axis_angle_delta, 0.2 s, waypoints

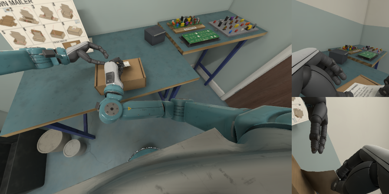R 541 -26 907, 73 -46 -51, 59 4 81, 0, tips 15 41 124, 21 52 125, 4 52 124. L 614 37 916, -31 -77 -56, -83 50 -23, 26, tips 15 -26 124, 21 -67 125, 4 -67 125. Base. Camera 187 -22 1219, 48 -17 -86, -33 -94 0

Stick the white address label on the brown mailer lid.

right position: 0.1 0.0 0.3; rotation: 0.00 0.00 -1.00 1.5; thumb: 0.3 1.1 -0.4; index: -0.1 -0.9 -0.4; middle: 0.0 -0.5 -0.3
left position: 0.0 0.0 0.0; gripper: 2.6; thumb: 0.0 -0.1 0.0; middle: 0.0 -0.1 0.0
base: 0.0 0.0 0.0
